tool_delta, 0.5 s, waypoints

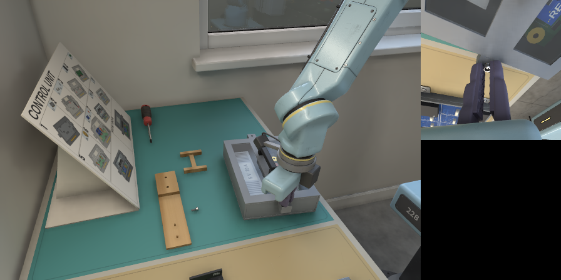R 160 426 420, 1 100 -1, 68 0 73, 7. Base. Camera 495, 0 57 82, 100 -1 0

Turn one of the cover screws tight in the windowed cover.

R497498501500500631493 B500500500
